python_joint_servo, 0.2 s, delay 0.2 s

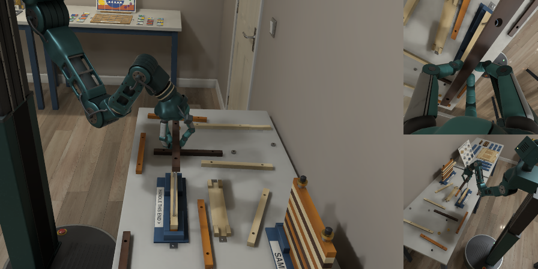R joints 35 38 106 28 -107 157, 507 -227 264, 5 2 -100, -99 -11 -5, 22, tips 0 -25 152, 14 8 150, -14 8 150. Torso joints 736. Base. Camera 606 -1209 864, -1 87 -50, 100 5 6
arm.servo_j([0.607, 0.655, 1.848, 0.496, -1.859, 2.738])
arm.gripper.move(0.022)
arm.move_thumb(0.000, -0.025, 0.152)
arm.move_index(0.014, 0.008, 0.150)
arm.move_middle(-0.014, 0.008, 0.150)
torso.move(0.736)
base.move(0.000, 0.000, 0.000)

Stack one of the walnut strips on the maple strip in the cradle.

arm.servo_j([0.607, 0.635, 1.840, 0.492, -1.834, 2.724])
arm.gripper.move(0.007)
arm.move_thumb(0.000, -0.006, 0.143)
arm.move_index(0.011, -0.003, 0.146)
arm.move_middle(-0.012, -0.003, 0.147)
